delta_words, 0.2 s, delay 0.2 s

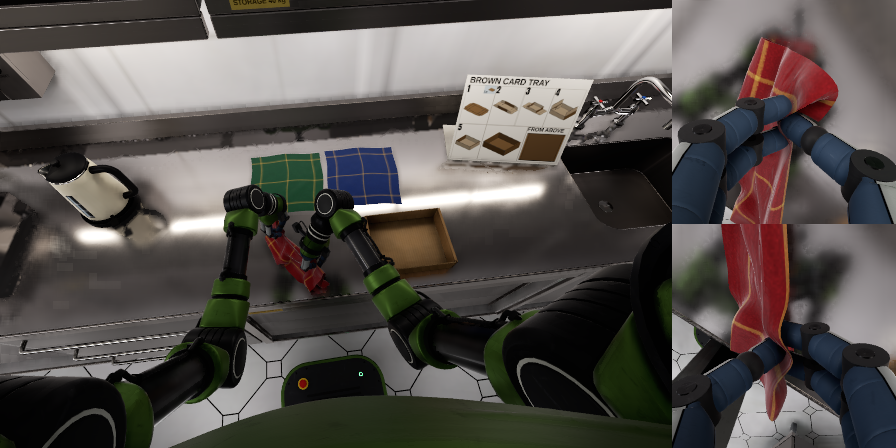R -61 841 332, -5 100 -6, 65 8 75, 0, tips 0 -7 144, 12 2 146, -12 2 145. L -183 842 440, -5 100 -6, 66 8 75, 0, tips 0 6 146, 12 -4 147, -12 -3 146. Base. Camera 928, 0 88 48, 100 0 0

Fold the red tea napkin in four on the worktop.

R right 28 down 31 away 26 tipnear 3 tipleft 2 open 1t500527483i500479488m500479488 L right 27 down 30 away 28 tipnear 3 tipleft 2 open 1t500469480i500526485m500521487 B500500500
